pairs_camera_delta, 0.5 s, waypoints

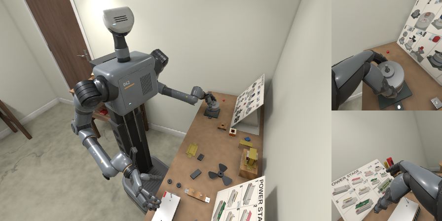R -29 332 691, 94 34 9, -8 44 -90, 96, tips 17 -13 122, 29 106 123, 6 107 125, -18 107 121. L 374 -45 1325, 48 79 38, -44 59 -68, 90, tips 16 5 123, 29 -102 124, 6 -101 125, -14 -43 56. Base. Camera 897, -7 -78 -62

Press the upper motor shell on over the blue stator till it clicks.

R: position x=+1 y=+0 z=+0 index index_x=+0 index_y=+0 index_z=+0 ring ring_x=+0 ring_y=+0 ring_z=+0 | L: position x=+2 y=+17 z=+13 rotation rx=-0.2 ry=-0.1 rz=+0.0 grip=-16 thumb thumb_x=+5 thumb_y=-64 thumb_z=-11 index index_x=-3 index_y=+35 index_z=+2 middle middle_x=+0 middle_y=+31 middle_z=-3 ring ring_x=+0 ring_y=+0 ring_z=+0 | base forward=+0 left=+0 turn_left=+0.0
